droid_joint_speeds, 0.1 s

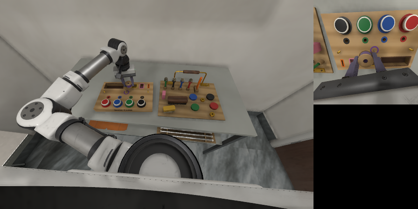R joints -76 93 84 102 86 95 139, 698 211 127, -1 0 -100, -25 97 0, 39. Torso joints 577. Base. Head 4 56. Camera 241 5 596, 56 4 -83, 7 -100 0

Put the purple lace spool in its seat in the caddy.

[0.00, -0.09, 0.15, -0.31, 0.16, -0.09, 0.27, 0.68, 0.000, 0.000, 0.000, 0.00, 0.00, 0.00]
